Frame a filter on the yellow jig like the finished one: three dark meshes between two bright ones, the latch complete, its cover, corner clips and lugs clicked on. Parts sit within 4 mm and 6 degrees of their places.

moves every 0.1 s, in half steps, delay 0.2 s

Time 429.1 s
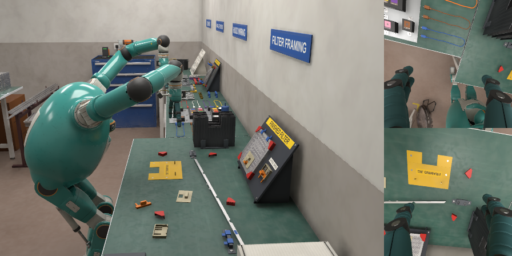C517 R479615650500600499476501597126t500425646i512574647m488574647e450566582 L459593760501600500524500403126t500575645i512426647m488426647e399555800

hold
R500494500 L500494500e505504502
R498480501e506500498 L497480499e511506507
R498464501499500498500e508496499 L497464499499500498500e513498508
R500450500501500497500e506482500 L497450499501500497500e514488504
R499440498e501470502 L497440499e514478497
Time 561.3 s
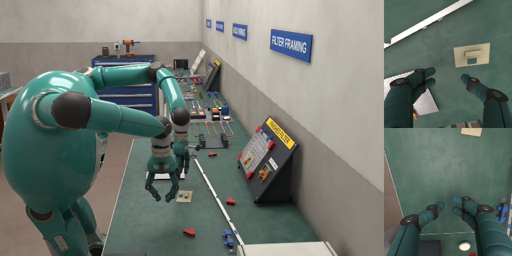C517 R474639510500600500600500507013t500485646i512514646m488515646e426554460 L488649578500600500472500404048t500534646i512469647m488468646e461561640

L510504465
R499500502 L503502486
hold
L502500501500500500500
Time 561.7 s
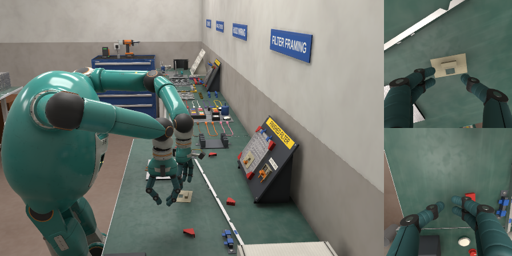C517 R475639505500600500600500507013t500485646i512514646m488515646e424554459 L491651564500600500468500405048t500534646i512468647m488468646e459567627

hold
L500500500
L496500507
L489500519500498500500
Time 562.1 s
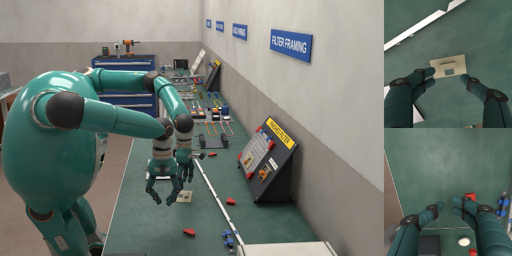C517 R475639506500600500600500507013t500485646i512514646m488515646e424554459 L491651564500600500468500405048t500534646i512468647m488468646e459567626

L476500539500492500500
L464500562500488500500
L454500580500486500500
L448500588500484500500
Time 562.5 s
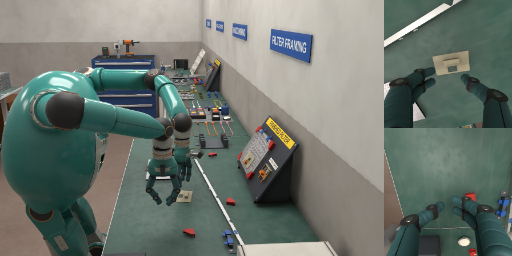C517 R475639506500600500600500507013t500485646i512514646m488515646e424554459 L488651568500600500470500405048t500534646i512468647m488468646e460565631

L447502589501484503500e496460578
L444502590501484503500
L445500588502484501500
L447502589502484501500
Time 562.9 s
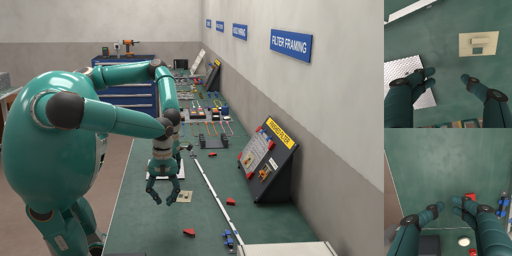C517 R475639506500600500600500507013t500485646i512514646m488515646e424554459 L478651586501600500481500402048t500534646i512468647m488468646e460556649

L447502589499484502500
L447502589499484502500
L448500588502486501500
L450500584502486501500e469480565
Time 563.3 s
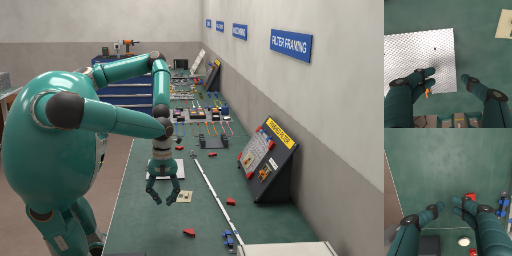C517 R475639506500600500600500507013t500485646i512514646m488515646e424554459 L466652606501600499493499400048t500533646i512468647m488468646e457550666

L457502570502488501500
L471502550502492501500
L483500527502496501500
L494500511
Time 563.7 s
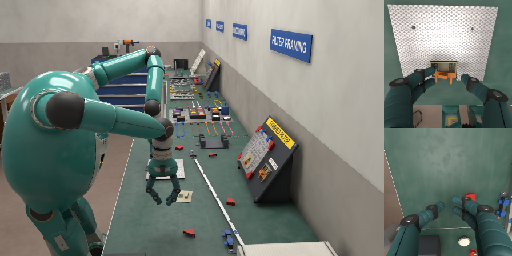C517 R475639506500600500600500507013t500485646i512514646m488515646e424554459 L456652623501600500504499400048t500533646i512468647m488468646e450546681

hold
hold
hold
L499510502499498502500
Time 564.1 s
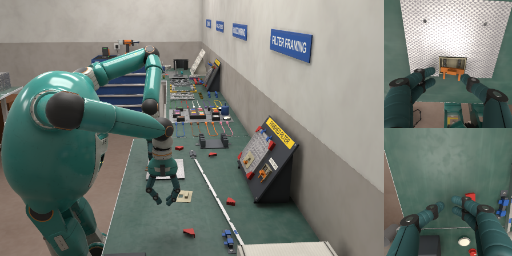C517 R475639506500600500600500507013t500485646i512514646m488515646e424554459 L454652627500600500505500400048t500533646i512468647m488468646e449546684

L497522501
L496528503
L498526504
L498518504
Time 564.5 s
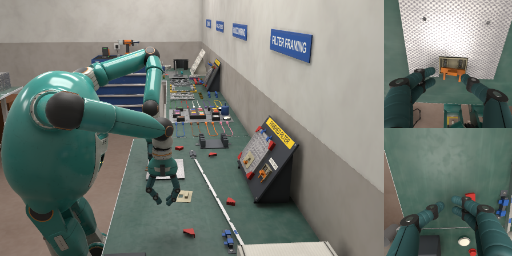C517 R475639506500600500600500507013t500485646i512514646m488515646e424554459 L453654627499600500506500400048t500533646i512468647m488468646e449548684

L500508504
L499502506
L499500506
L500500504
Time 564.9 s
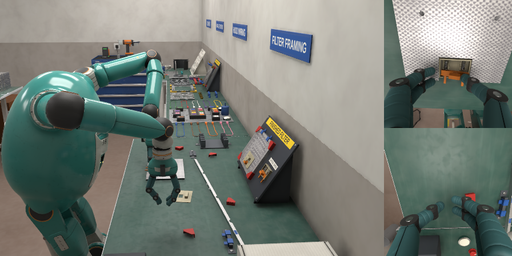C517 R475639506500600500600500507013t500485646i512514646m488515646e424554459 L453658628499600500506500400048t500533646i512468647m488468646e450551684

hold
L500498496
L500494491t500499500
L501484489
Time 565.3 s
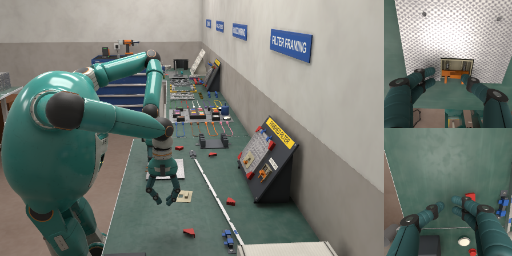C517 R475639506500600500600500507013t500485646i512514646m488515646e424554459 L453658629500600500506500400048t500534646i512468647m488468646e450551685

L502476492
L503474495e495476497
L501478498
L501486498
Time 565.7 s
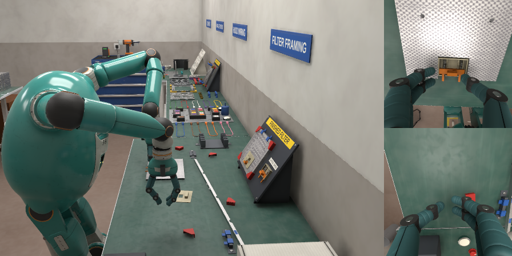C517 R475639506500600500600500507013t500485646i512514646m488515646e424554459 L453655627500600500506500400048t500533646i512468647m488468646e449549684

hold
L500500500
hold
L501500498
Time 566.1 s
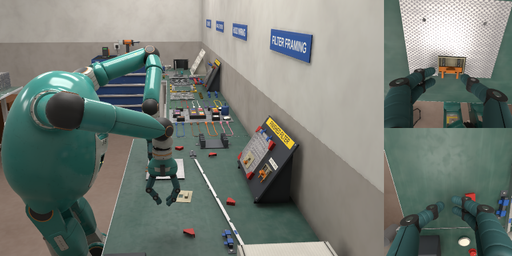C517 R475639506500600500600500507013t500485646i512514646m488515646e424554459 L453652627500600500506500400048t500533646i512468647m488468646e449546684

L507500488500502500500
L517500473500504500500
L532500449500508500500
L544500428500514500500
L550500416500516500500
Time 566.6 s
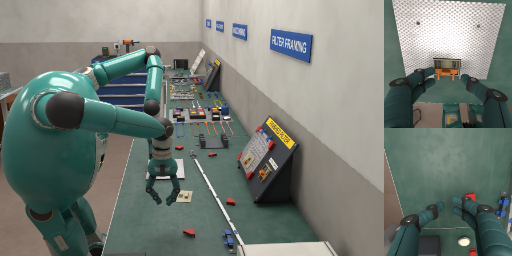C517 R475639506500600500600500507013t500485646i512514646m488515646e424554459 L456652623499600500504500400048t500533646i512468647m488468646e450546681

L553500411498516499500e529516422
L555500412499516497500
L555498412499516497500
L555498412500516500500
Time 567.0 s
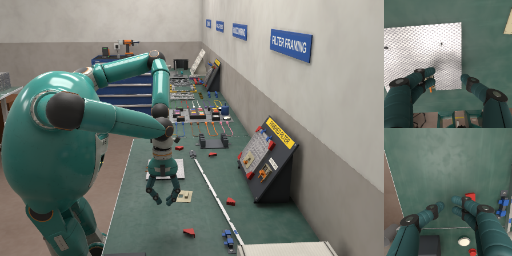C517 R475639506500600500600500507013t500485646i512514646m488515646e424554459 L467652604499600500492500400048t500533646i512468647m488468646e457550666

L555500412500516500500
L553500411498516499500
L553500411499516497500
L553500415499514497500
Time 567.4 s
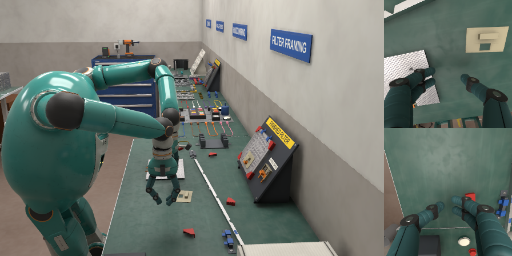C517 R475639506500600500600500507013t500485646i512514646m488515646e424554459 L479652585499600500480500402048t500533646i512468647m488468646e460556650

L549500422498514499500
L538500443498510499500
L525498463499506497500
L511500483
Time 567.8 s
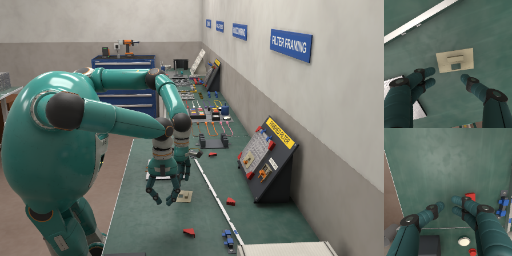C517 R475639506500600500600500507013t500485646i512514646m488515646e424554459 L489651567499600500470499405048t500533646i512468647m488468646e460565632

hold
hold
L502500501500500500500
hold
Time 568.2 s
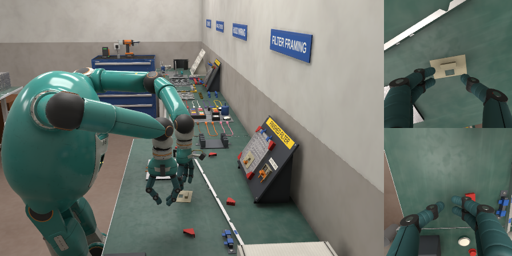C517 R475639506500600500600500507013t500485646i512514646m488515646e424554459 L491651564500600500468500405048t500533646i512468647m488468646e459568627

hold
L506512497
L515524494
L515534492
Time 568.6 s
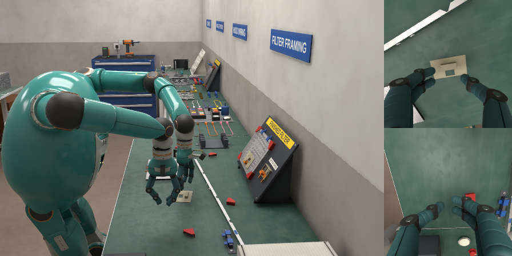C517 R475639506500600500600500507013t500485646i512514646m488515646e424554459 L492652564500600500468500405048t500533646i512468647m488468646e459568626

L513536493501502498500
L507534495
L503526499
L500514500
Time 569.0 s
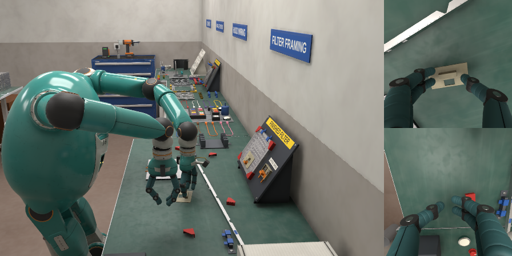C517 R475639506500600500600500507013t500485646i512514646m488515646e424554459 L495659563500600500467500405048t500533646i512468647m488468646e458574623

L500504500
hold
Lt500495500i500504500m500504500
Li500510500m500510500
Lt500495500i500510500
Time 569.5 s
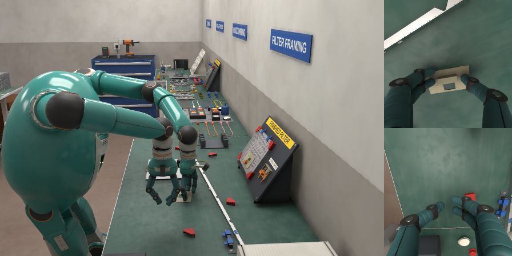C517 R475639506500600500600500507013t500485646i512514646m488515646e424554459 L495661563500600500467500406048t500533646i512468647m488468646e457577621

Lt500495500i500505500m500499500
Lt500498500i500504500
Lt500492498i500505499m500506499
Lt500485495i500511497m500514497
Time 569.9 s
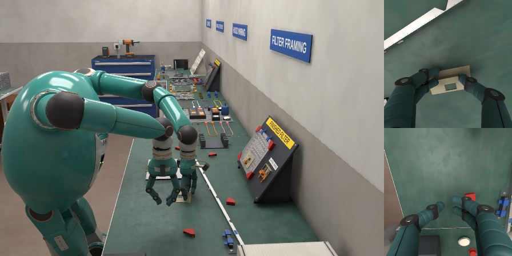C517 R475639506500600500600500507013t500485646i512514646m488515646e424554459 L495661563500600500467500406036t500529646i512476647m488475647e457577621

Lt500488496i500508497m500513497
Lt500491498i500504499m500511498
hold
hold
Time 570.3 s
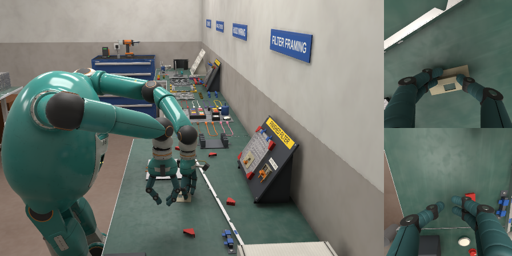C517 R475639506500600500600500507013t500485646i512514646m488515646e424554459 L495661563500600500467500406028t500524645i512484645m488473647e457577621

L502486501
L500472504
L490464518500498500500i500501500m500513497
L477466533
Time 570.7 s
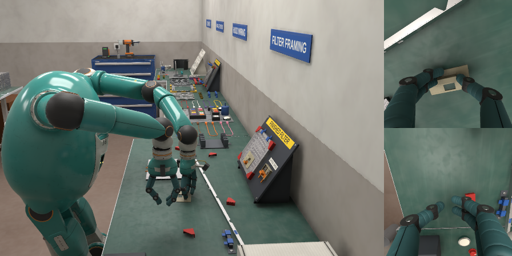C517 R475639506500600500600500507013t500485646i512514646m488515646e424554459 L495661563500600500467501406028t500524645i512485645m488473647e457576622

L464476558499496502500e515446569
L451490578499494502500
L444494586499492502500t500491497m500514497
L442496587499494502500t500490497i500501500
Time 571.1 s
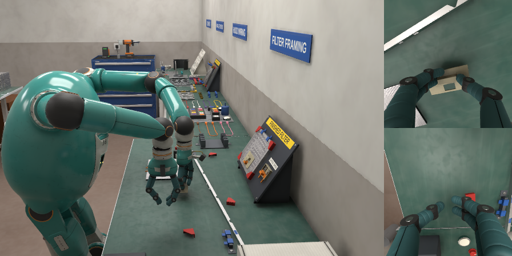C517 R475639506500600500600500507013t500485646i512514646m488515646e424554459 L490654570501600500469500405028t500524645i512485645m488473647e460567632

L443496588502494501500t500489496i500502499m500515496
L443496588502494501500t500487496i500503499m500517496
L443496588502494501500
L444494586501494503500i500502499m500518495
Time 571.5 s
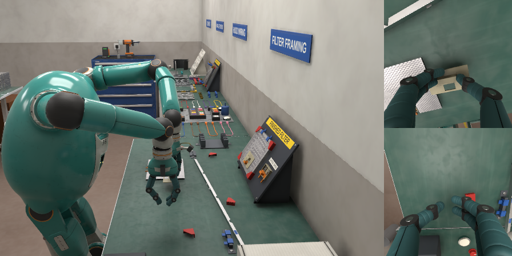C517 R475639506500600500600500507013t500485646i512514646m488515646e424554459 L478653588501600500474500403027t500524645i512486645m488473647e460557651

L443496588501494503500t500489496m500518495e477470572
L443496588500494500500t500490497i500499500m500516496e472470572
L446496582500494500500t500491498m500515496e471476571
L450496575501494503500t500492498i500498501m500516496
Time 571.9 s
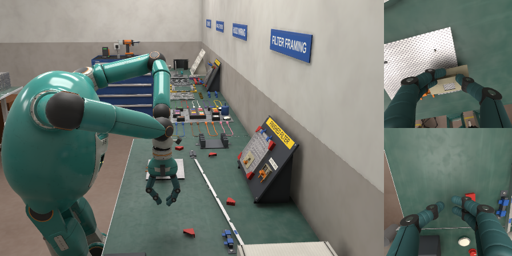C517 R475639506500600500600500507013t500485646i512514646m488515646e424554459 L466652608500600500479500402025t500523645i512489643m488472647e456550667

L462496557
L476498539502498501500i500498501m500515496
L488500518t500493498m500513497
Li500498501
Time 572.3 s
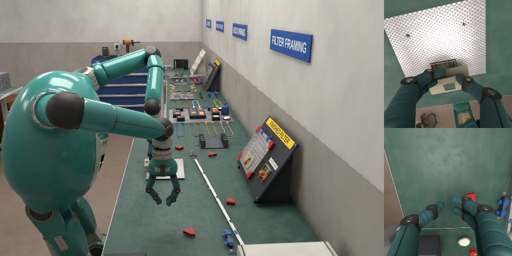C517 R475639506500600500600500507013t500485646i512514646m488515646e424554459 L456651623500600499482500402026t500524645i512487644m488473647e450546681

Lt500494498m500512497
hold
L503500499t500494498i500499500
L510504499500502500500t500493498m500513497
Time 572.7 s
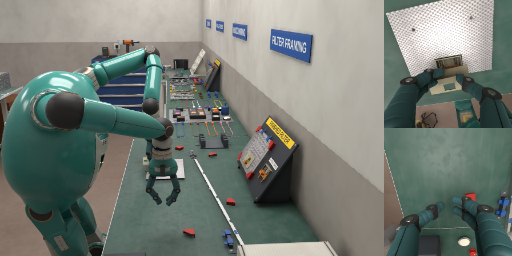C517 R475639506500600500600500507013t500485646i512514646m488515646e424554459 L454651626500600500483500401028t500524645i512485645m488473647e449546683

L519510494502506501500t500492498i500500499
L529514493503508499500t500491497i500502499m500514496
L532516492503508499500t500490497m500515496
L521516495503506499500t500489496i500502499
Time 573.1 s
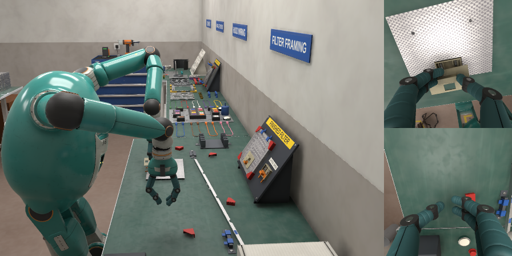C517 R475639506500600500600500507013t500485646i512514646m488515646e424554459 L456652625500600501481501402028t500524645i512485645m488473647e450547682

L510516499t500488496i500502499m500516495
L503510499m500517495
L500506500i500502500
L500508500t500488496i500502500m500518495
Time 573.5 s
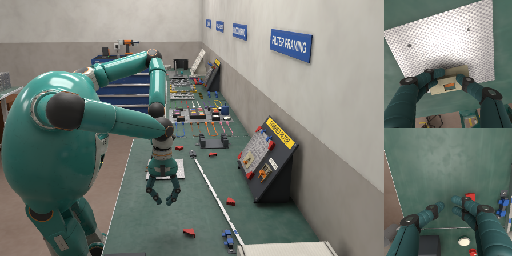C517 R475639506500600500600500507013t500485646i512514646m488515646e424554459 L461655624500600503477503403026t500524645i512487644m488473647e452550679

L500512500
L500516500t500488497m500517495e504506493
L500514500t500489497i500499500e504504493
L500508500t500490497m500516495
